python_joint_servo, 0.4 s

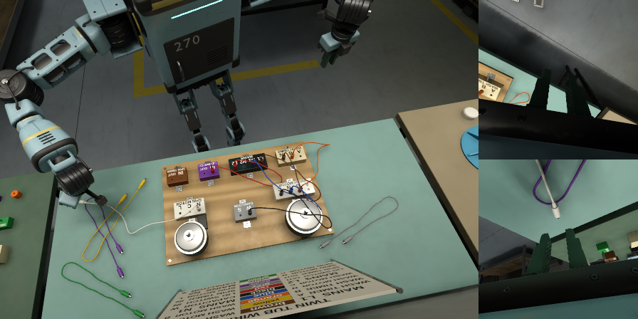R joints 90 77 -98 91 -111 98 -34, 339 -605 72, -34 -41 -85, 78 -63 -1, 23. L joints 135 63 -120 112 110 -91 44, 380 340 234, -15 0 -99, 1 100 -1, 23. Torso joints 502. Base. Camera 910 -242 916, -44 19 -88, 46 88 -5
right.servo_j([1.570, 1.338, -1.702, 1.597, -1.942, 1.715, -0.593])
right.gripper.move(0.023)
left.servo_j([2.356, 1.095, -2.089, 1.952, 1.925, -1.596, 0.767])
left.gripper.move(0.023)
torso.move(0.502)
base.move(0.000, 0.000, 0.000)

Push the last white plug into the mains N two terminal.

right.servo_j([1.560, 1.332, -1.708, 1.591, -1.951, 1.709, -0.588])
